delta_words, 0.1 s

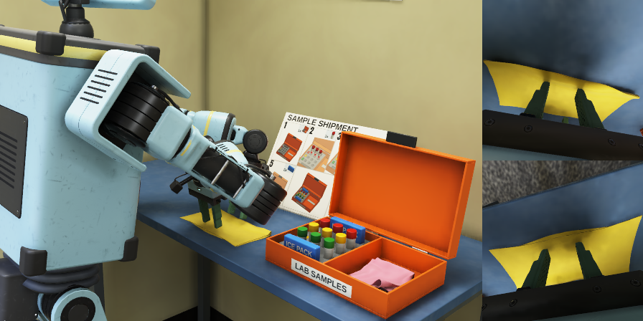R -68 606 1467, 14 98 13, -65 0 76, 42. L 2 603 1527, -23 95 -19, 66 1 -75, 42. Base. Camera 636, 1 28 96, 100 -2 0

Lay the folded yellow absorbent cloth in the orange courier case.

R down 11 away 1 tipaway 0 L down 11 tipaway 0 B500500500
